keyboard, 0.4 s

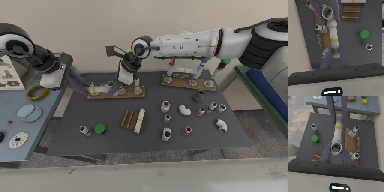R -156 397 319, -59 80 -3, -4 1 100, 33. L -267 381 313, 16 96 23, 4 22 -97, 25. Base. Head -2 54. Camera 571, 0 81 58, 100 0 0

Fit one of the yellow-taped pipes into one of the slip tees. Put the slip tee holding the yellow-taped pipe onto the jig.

R> d1 x10 L> a2 s1 i3 j1 x25
